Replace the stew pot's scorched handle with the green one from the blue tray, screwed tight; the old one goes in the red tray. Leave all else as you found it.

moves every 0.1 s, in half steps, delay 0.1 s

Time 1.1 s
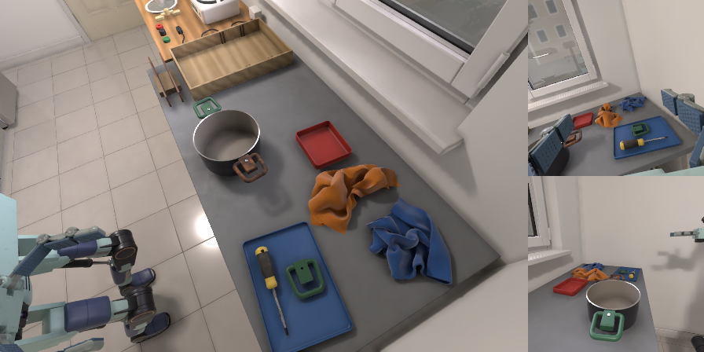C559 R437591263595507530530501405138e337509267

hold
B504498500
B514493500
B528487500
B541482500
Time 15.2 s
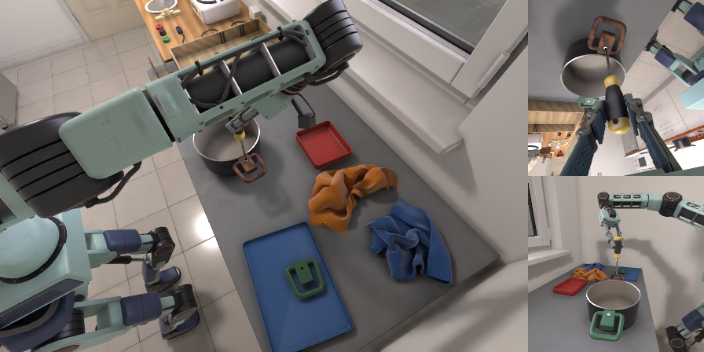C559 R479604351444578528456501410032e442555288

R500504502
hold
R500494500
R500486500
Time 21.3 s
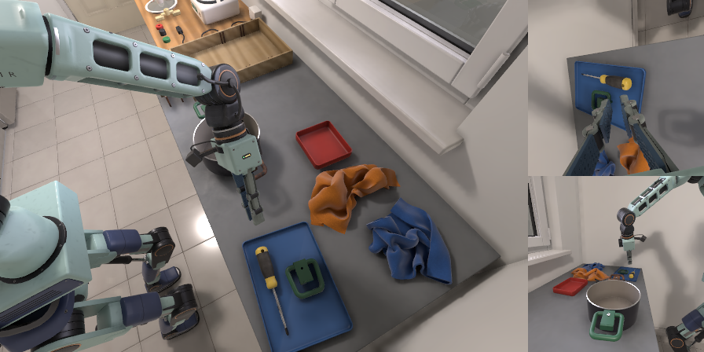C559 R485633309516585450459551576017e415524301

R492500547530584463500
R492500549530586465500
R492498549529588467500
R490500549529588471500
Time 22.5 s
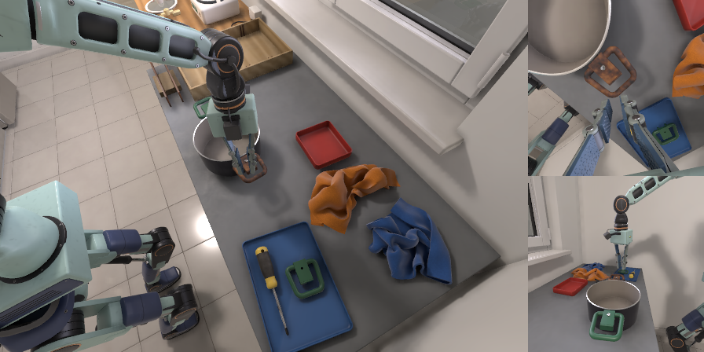C559 R479633342504599487599495486017e410523310

R492504547519592498500e501504506
R492514537515576499500
R495530523508548502500
R498532512504524501500
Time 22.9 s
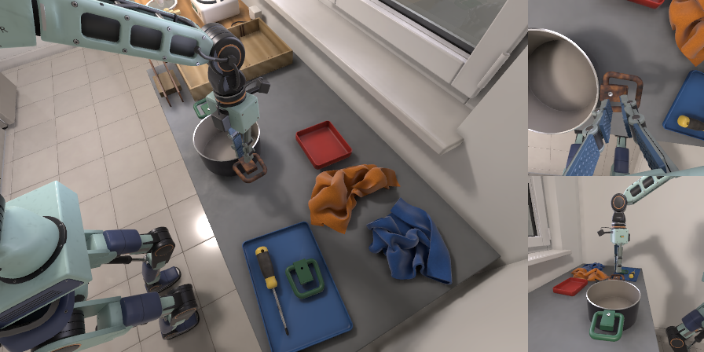C559 R477635351500600498573499432017e411525312

R499518504502508500500
hold
hold
hold
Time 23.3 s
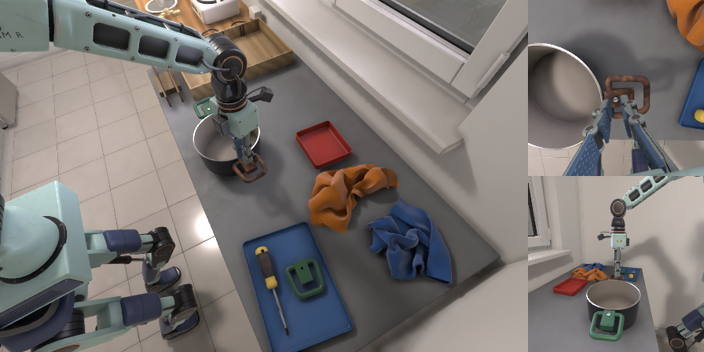C559 R477638352500600500568500427017e412525313

R500502500e496498507
R502506500e496500511
R502510500e498502512
R502510500e498502510
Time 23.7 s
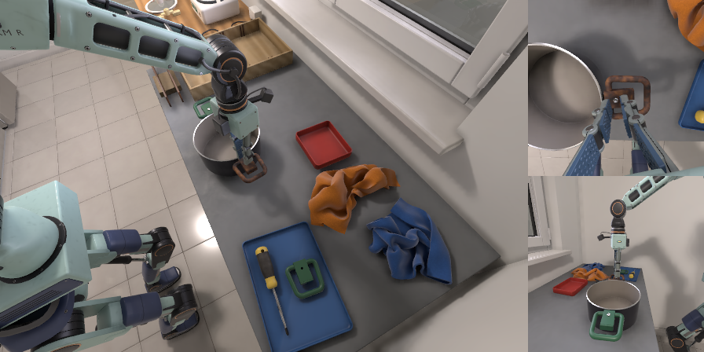C559 R477640352500600500568500427017e411525315

R502510500500500498500e498502508
R502510500e499502504
R500508500
R500506500
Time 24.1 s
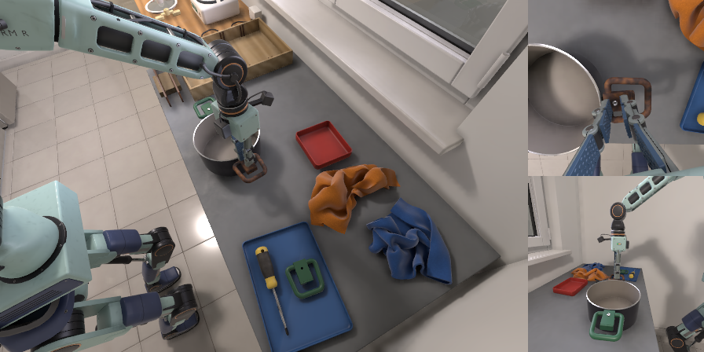C559 R478642352500600500568500427017e412526316

R500504500
R500504500
R500500500
hold
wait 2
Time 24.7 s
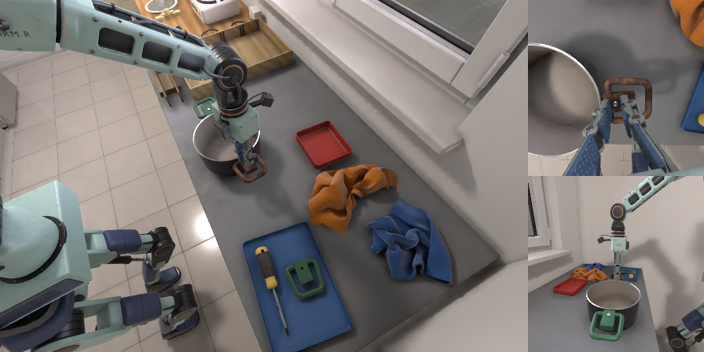C559 R477642352500600500568500427017e412526316

hold
hold
R500500500500500500483
hold
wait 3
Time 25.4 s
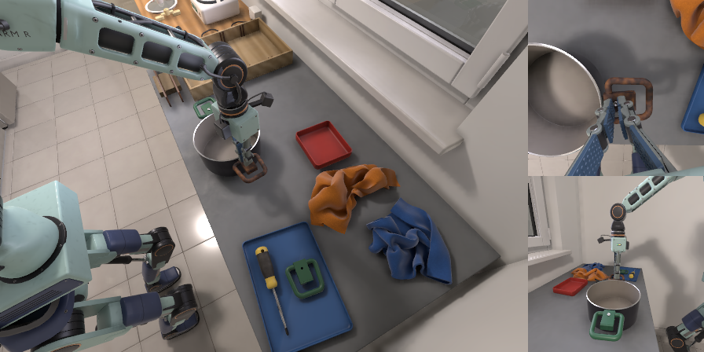C559 R477642352500600500568500427008e412526316

R502502498
hold
R500504500
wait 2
R502502498500494500500
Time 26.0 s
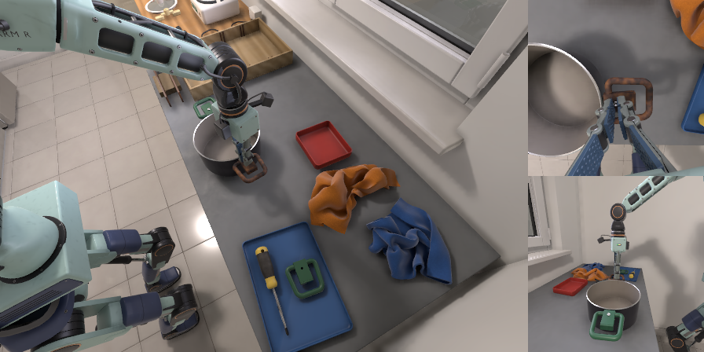C559 R477642352500600500568500427007e412526316

R502502498500462500500
R502502500500426500500
R500502500500410500500
R500504500502408500500
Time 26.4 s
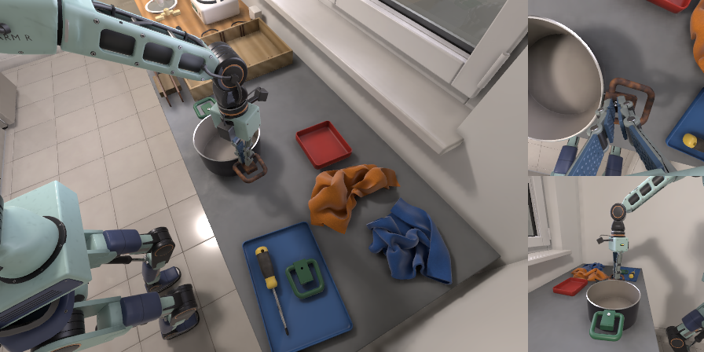C559 R477642352501600500594499465007e413526314

R500502500502408502500
R500502500500406502500
R500502500500408500500
R500504500500408500500
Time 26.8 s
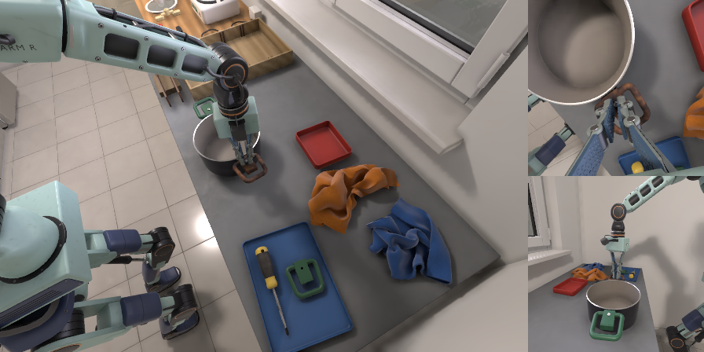C559 R478642352500600500594500533007e416527309

R500504500500408500500
R500504500502410502500
R500502500502410502500
R498502500500408500500
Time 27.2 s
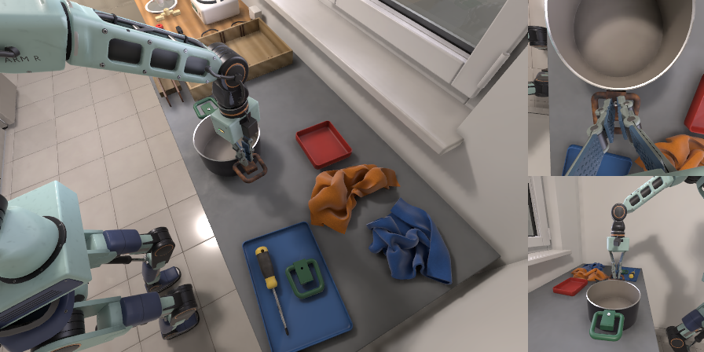C559 R478642352500600500551500586007e418528305

R498502500500408500500
R498502500500408500500
R498502500500408502500
R498502500500408502500
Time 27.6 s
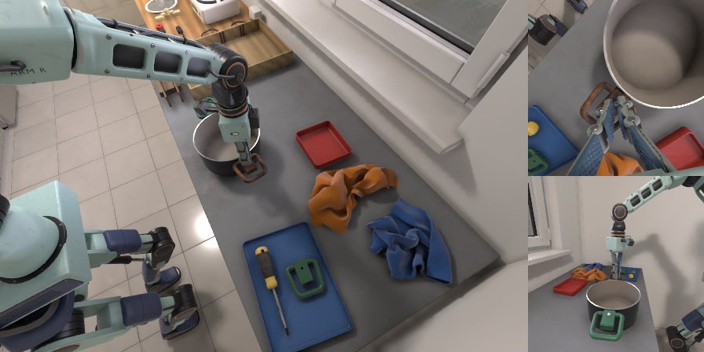C559 R478642352501600500483500599007e421529301

R500504500500410500500
R500502500500410500500
R500502500500408500500
R500502498500408502500
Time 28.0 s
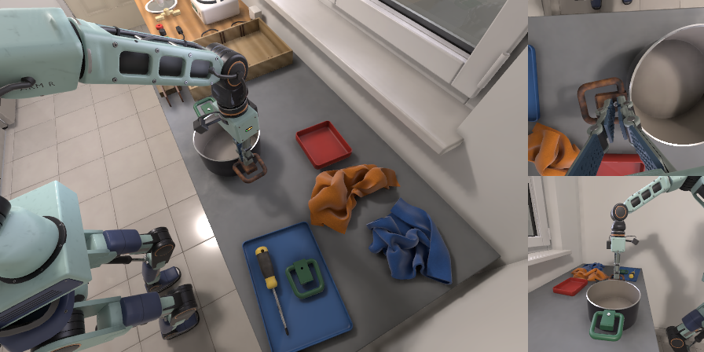C559 R477642352501600500424501565007e423531296

R500502498500408502500
R500502498500408500500
R502502498500410500500
R502502498500410500500
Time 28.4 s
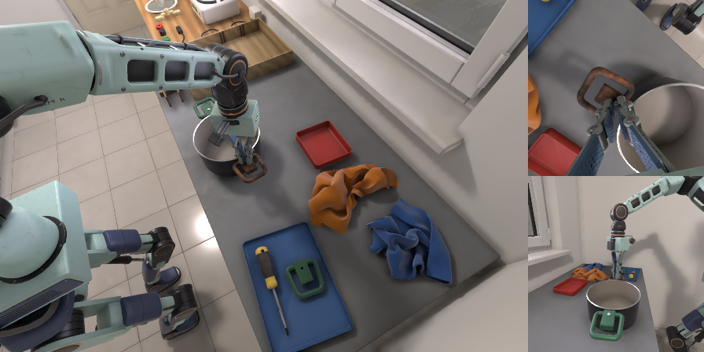C559 R477642352500600500400500502007e426533292

R502502498500408500500
R502500498500408500500
R502502498500408500500
R502502498500408500500
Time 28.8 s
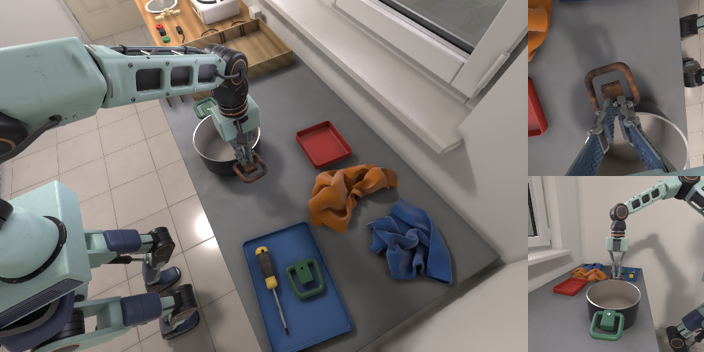C559 R477642352500600500423500436007e430537287

R502502500500410500500
R502502500502408500500
R502502500502408500500
R502500500500408500500
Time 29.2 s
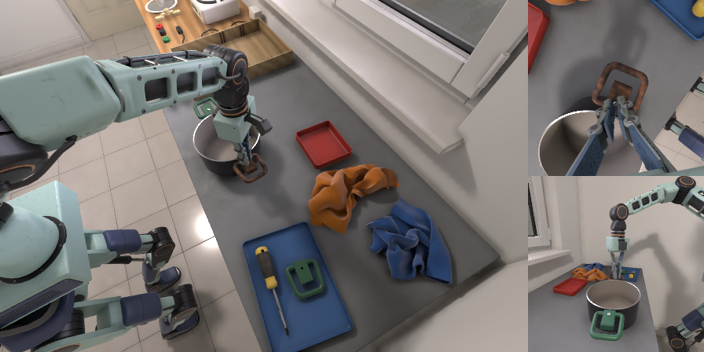C559 R477642352500600500482500402007e433541283

R502502500500410498500
R502502500502408498500
R502502500500408500500
R502502500500416500500
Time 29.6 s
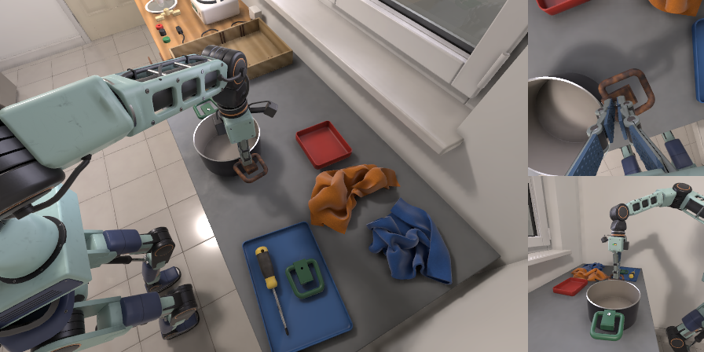C559 R477642352500600500549500413007e436545279

R502502500500448500500
hold
hold
hold
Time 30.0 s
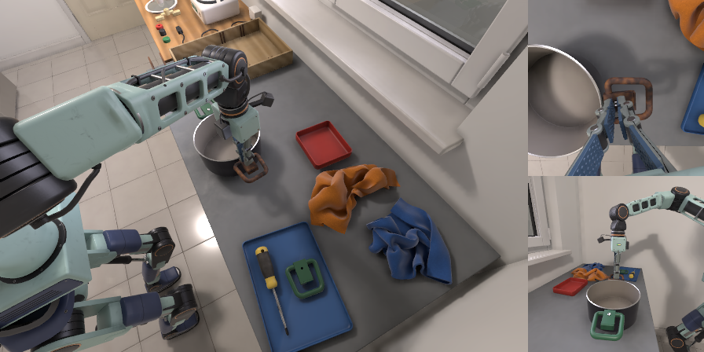C559 R478643352500600500568500427007e437547278

R500502502500500500510
R500502502500500500506
hold
R500500500
R500500500500524500500
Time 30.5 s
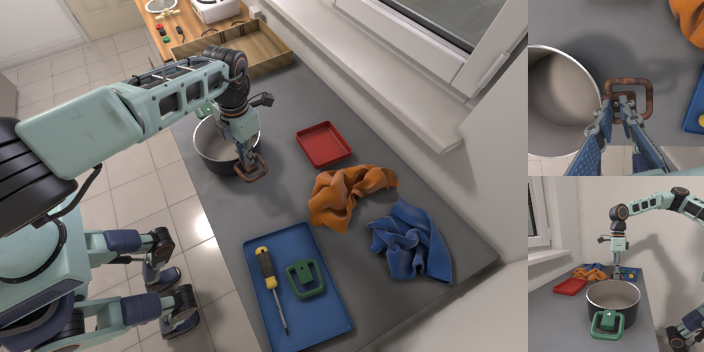C559 R478643352500600500568500427014e437547278

R500500500500570500500e492486509
R500500500500600500500
R500500500500610500500
R500500500500610500500
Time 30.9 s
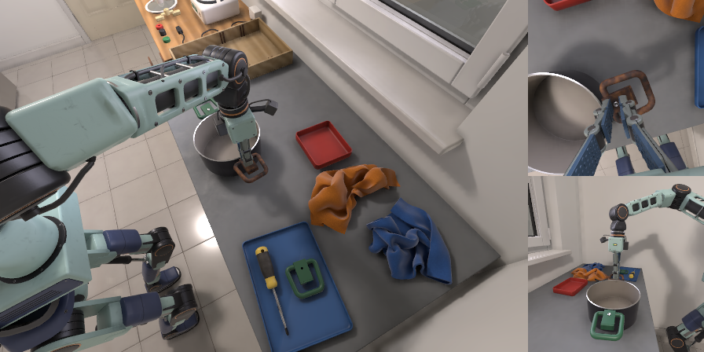C559 R478643352500600500519500402014e434542282

R498500500500610500500
R500502500500610500500
R500502500500608500500e483480521
R500502500500610500500
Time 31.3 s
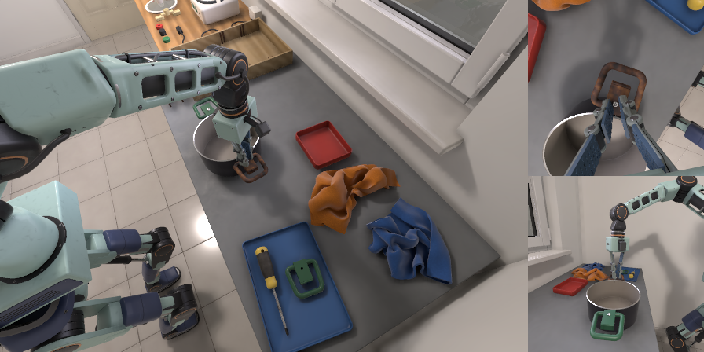C559 R477643352500600500440500420014e430537287

R500502500500612500500
R500502500500610500500
R498502500500610500500
R498502500500608500500
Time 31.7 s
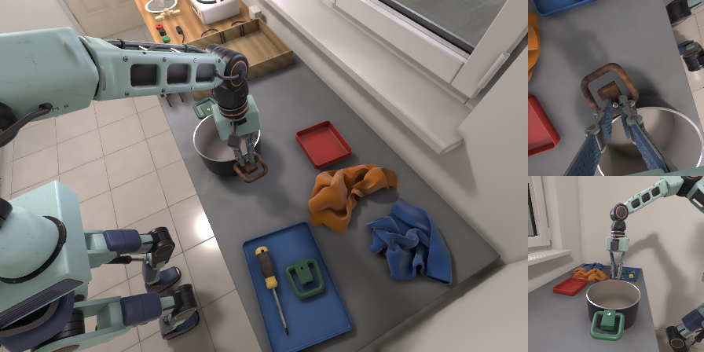C559 R478642352500600500400500491014e425532294

R500502502500610502500e486490526
R500502500500610502500
R500502500500610500500
R498502500498610500500
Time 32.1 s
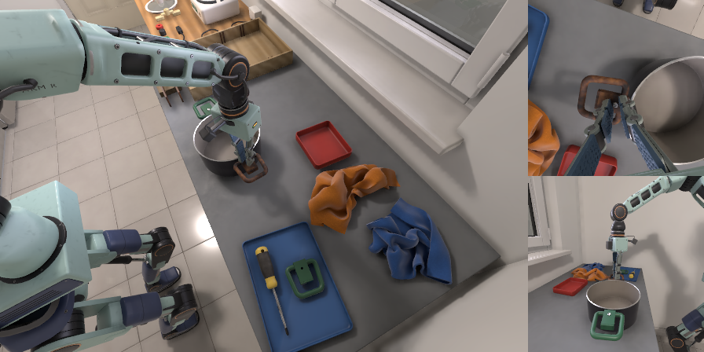C559 R478642352500600501427500568014e421529300

R498504500498610500500
R500504500500610500500e487494522
R500504498500610500500
R502504498500610500500
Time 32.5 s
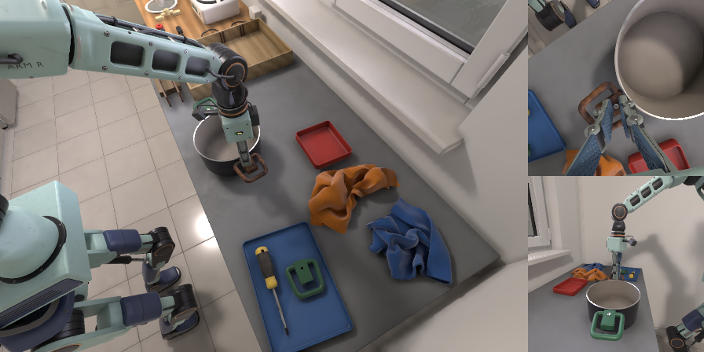C559 R477642352500600500501500600014e418527305

R500504500500610500500
R498504500500610500500
R498504502500610500500
R498504502500610502500e491500523
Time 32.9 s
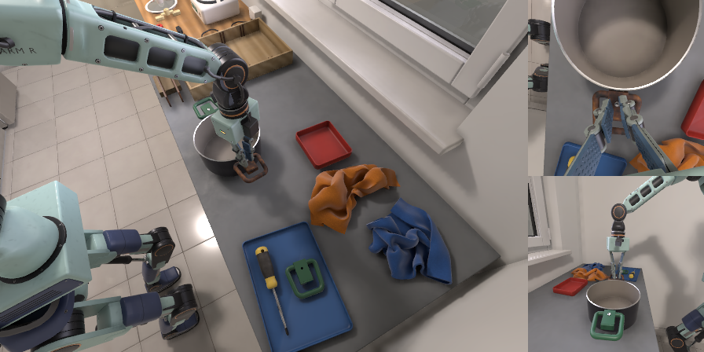C559 R478642351501600501575499566014e414526312

R500504502500610502500
R500504498498610500500
R498504498498610500500
R498504498498612500500
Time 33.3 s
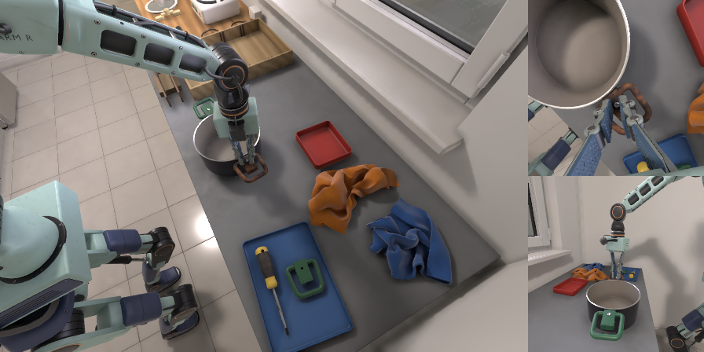C559 R478642352500600500599500488014e411526317

R500504498498610502500
R500504500500586500493e495504515
R500504500500546500493
R498504498500518500488
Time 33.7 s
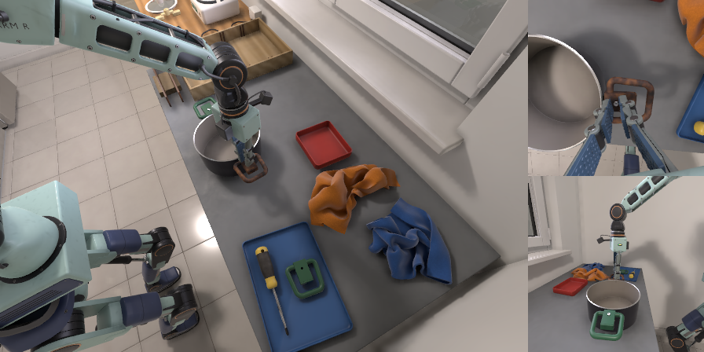C559 R478642352501600501568500427009e409526321

hold
hold
hold
hold
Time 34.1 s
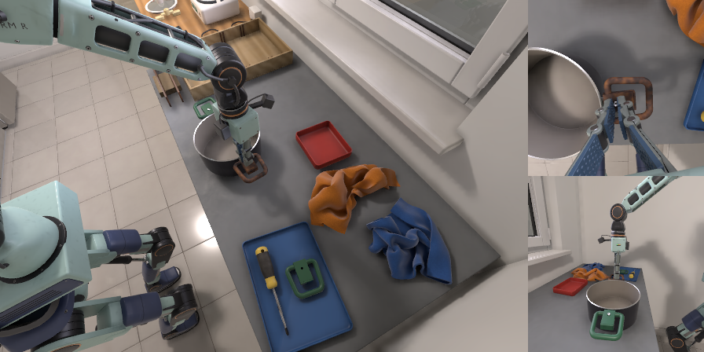C559 R478642352501600501565500424007e409526321

R498502500500476502500
R498502500500440502500
R498504500500416502500
R498502500500408500500
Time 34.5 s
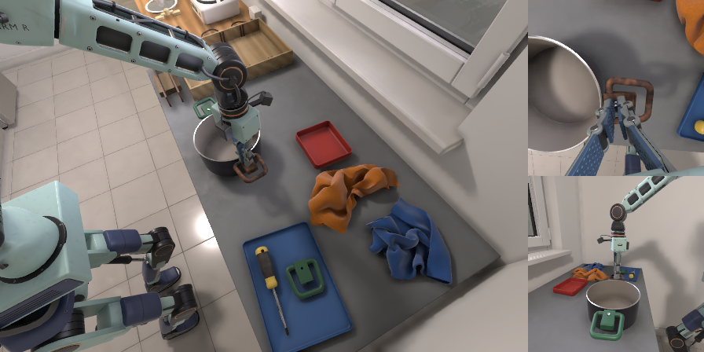C559 R478642352500600500584500445007e410526319

R498502500500404500500
R498502502500404502500
R498502502500406502500
R498502502500406502500
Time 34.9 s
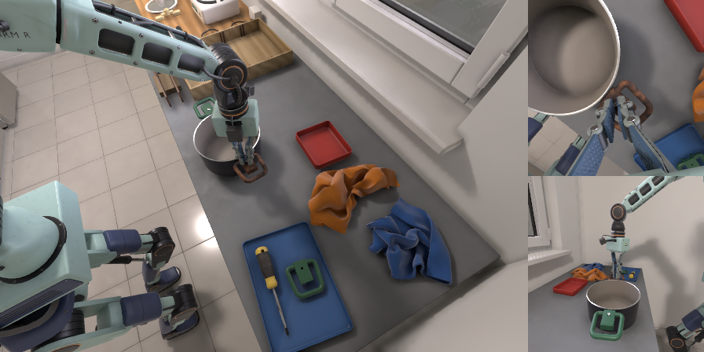C559 R478642352501600500599499511007e413526315

R498502502502404502500
R498502502502404502500
R498502502502406500500
R498502502500404500500
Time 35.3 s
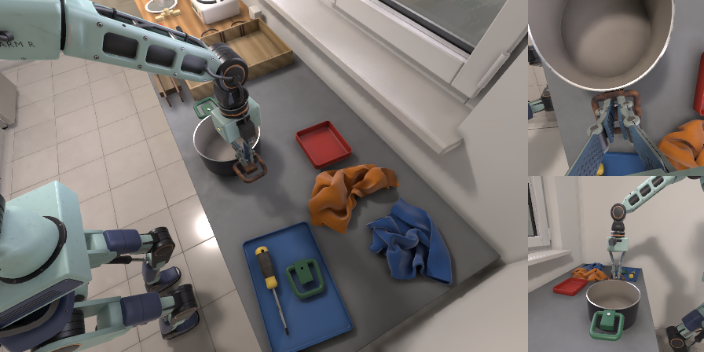C559 R478642352501600500569500573007e415527310

R498500502500406502500
R498502502500406502500
R500502502502406500500
R500502502502406500500
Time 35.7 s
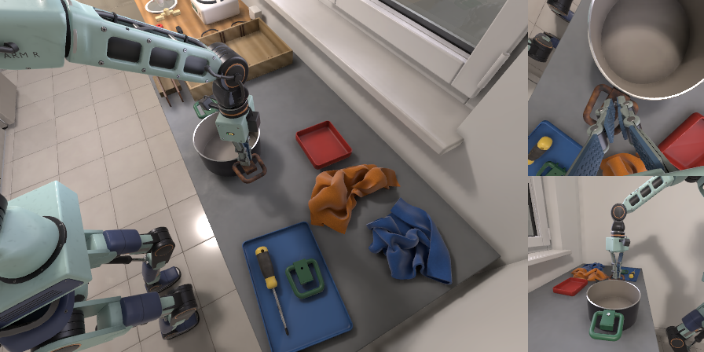C559 R478642352501600500505500600007e417527306

R500502500500406502500
R500500500500408502500
R500500500500406500500
R500502500502406500500
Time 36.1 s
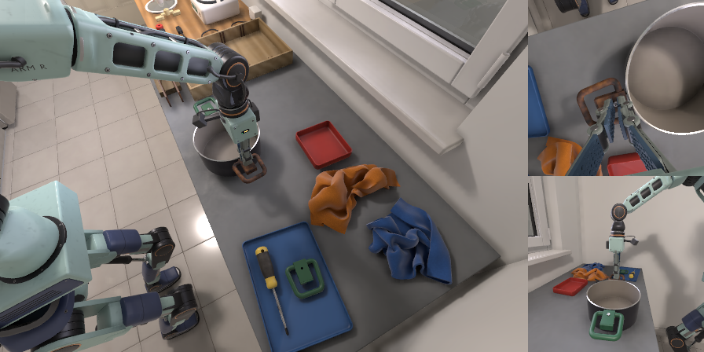C559 R478642352500600500440500580007e420529302

R500502500502408500500
R500500500500408500500
R500500498500408500500
R502500498500408500500
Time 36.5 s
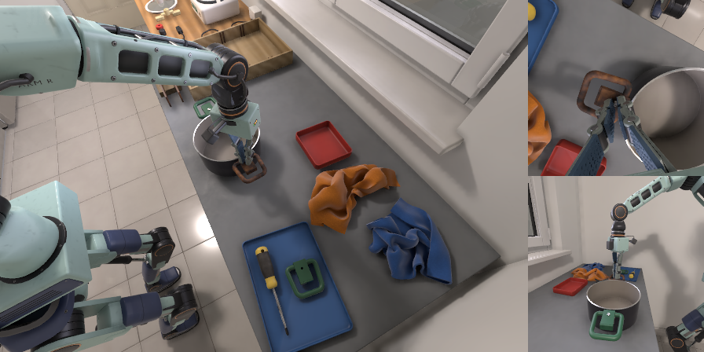C559 R477642352500600500402500522007e423530297

R502502498500408500500
R502502498500410500500
R502500498500408500500
R502502498500410500500
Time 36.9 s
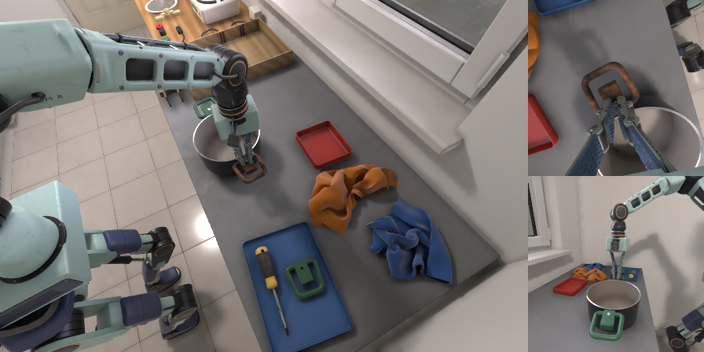C559 R477642352500600500411500454007e426533292

R504502499500410500500
R504502501500408500500
R504500501502408500500
R502502500502408500500
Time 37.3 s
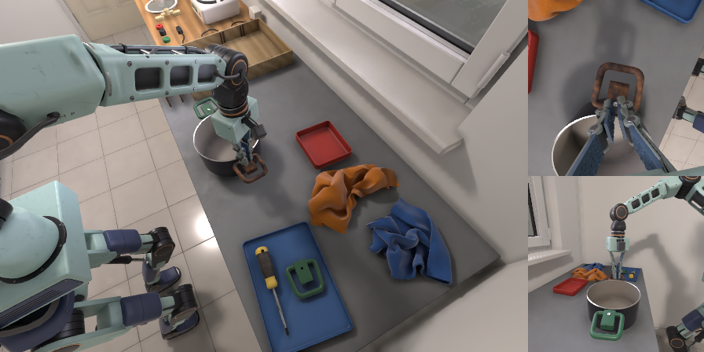C559 R477643352500600500461500408007e430537287

R502502500500408498500
R502502500500410498500
R502502502500410500500
R502502502502408500500
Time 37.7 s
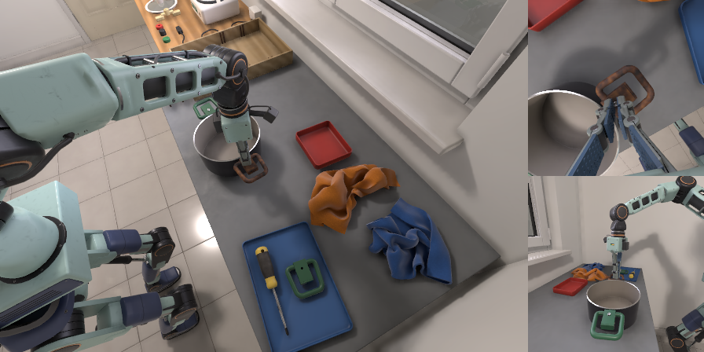C559 R477643351501600500530499405007e433541283

R500502502502430500500
R500502502500466500500
hold
hold
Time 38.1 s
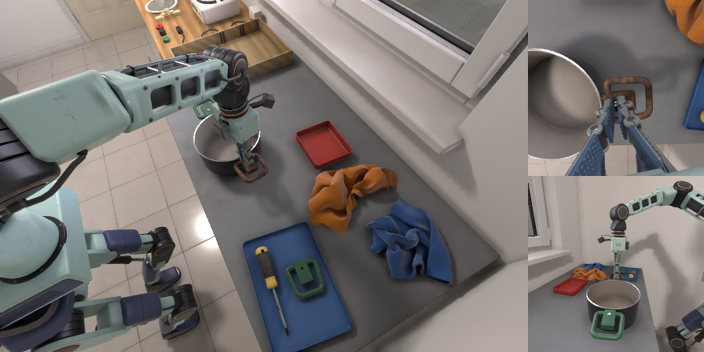C559 R478643351501600500565500424007e434543281

R500502502500500500510
R500502502500500500506
hold
hold
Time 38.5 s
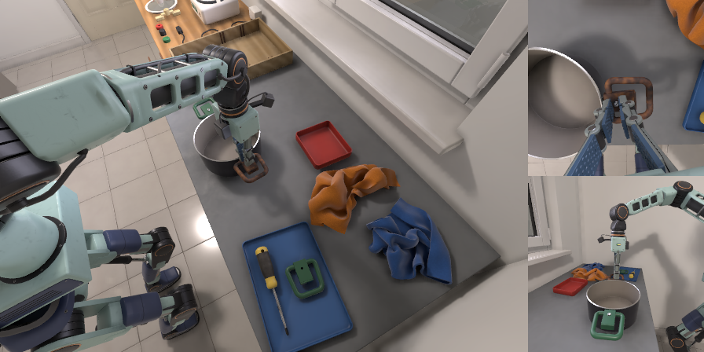C559 R478643352501600500566500425013e434543281

R500500500500508500500
R500500500500546500500
R500502500500588500500
R500502500500608500500e483478521
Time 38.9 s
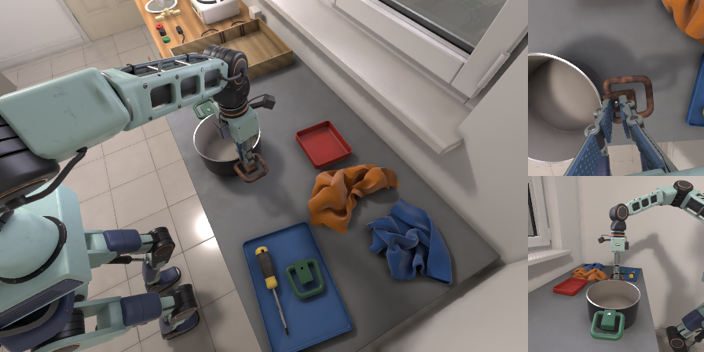C559 R478643352500600500546500411013e432540284

R500502500500610500500
R502502500500610500500
R500502500500610500500
R500502500500612500500
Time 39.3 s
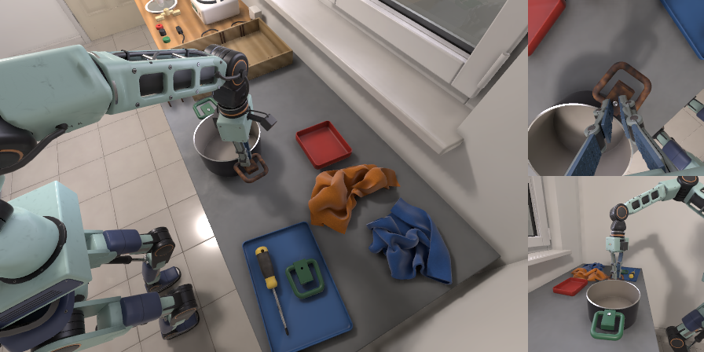C559 R478643352500600500465500406013e428535289

R498502500500612500500
R498502502500610500500e484484525
R498502502500610500500
R500502500500612500500
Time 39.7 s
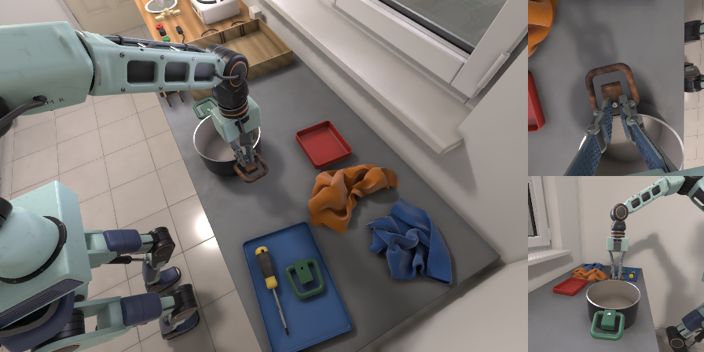C559 R478642352500600500407501464013e424531295

R500504500500610500500
R500504500500610502500
R498504500500610502500
R498504500498610500500
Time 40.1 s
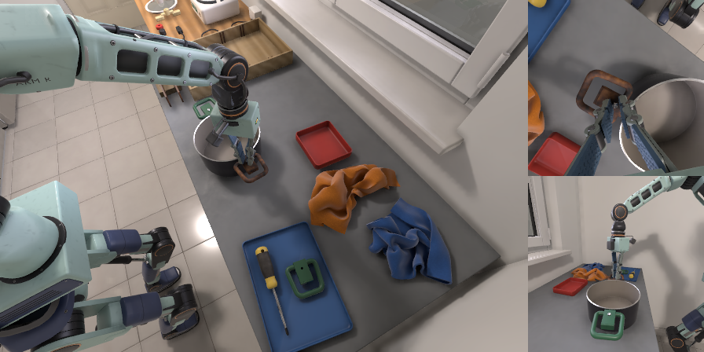C559 R478642352500600501411500546013e420529302

R498504500498608500500
R500504500500610500500e490496520
R502504498500612500500
R502504498500612500500
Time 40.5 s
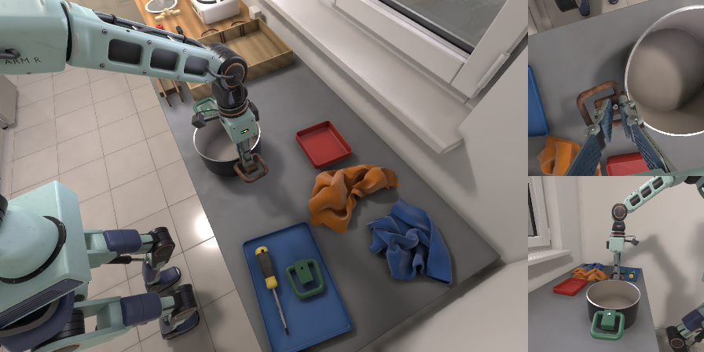C559 R477642352500600500474500596013e417527307

R500504500500610500500
R500504500500610500500
R500504500500610500500
R498504502500610500500
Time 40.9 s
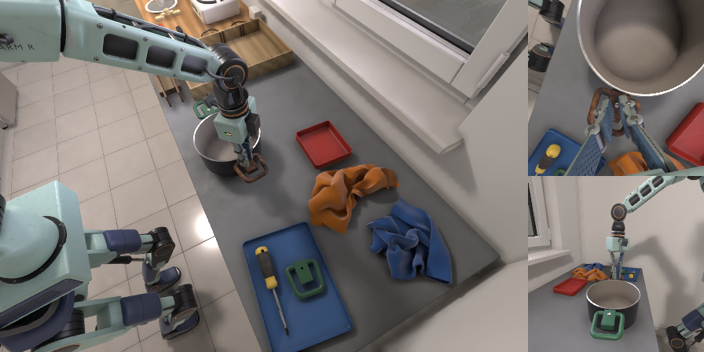C559 R478642351501600501554499584013e413526313

R498504502500610502500
R498504500500610502500
R498504500498610500500
R498506498498608500500e489502522
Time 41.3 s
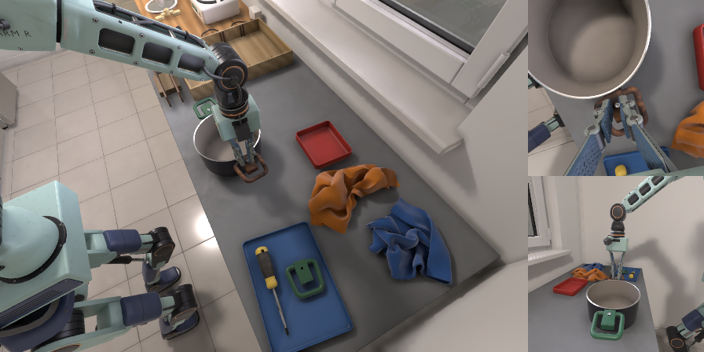C559 R478642352500600501599500516014e410526319

R498506498500610500500
R500506498500612502500
R498506500498604502487
R498506502498568500500
